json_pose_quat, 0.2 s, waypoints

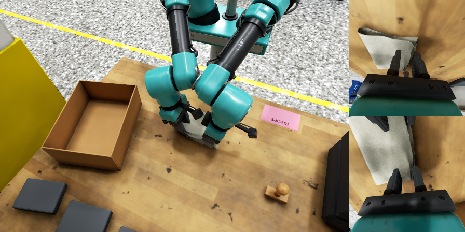R 788 39 38, 2 32 -95, 100 -8 0, 28. L 799 145 44, -2 -23 -97, 100 -8 0, 28. Camera 1165 209 671, -51 -27 -82, -39 92 -5
{"right": {"position": [0.788, 0.039, 0.038], "rotation": [0.112, -0.725, -0.670, -0.118], "gripper": 0.028}, "left": {"position": [0.799, 0.145, 0.044], "rotation": [0.079, 0.728, 0.675, -0.084], "gripper": 0.028}}

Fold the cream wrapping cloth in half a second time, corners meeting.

{"right": {"position": [0.782, 0.041, 0.058], "rotation": [0.095, -0.726, -0.674, -0.097], "gripper": 0.031}, "left": {"position": [0.794, 0.152, 0.063], "rotation": [0.091, 0.727, 0.674, -0.093], "gripper": 0.032}}
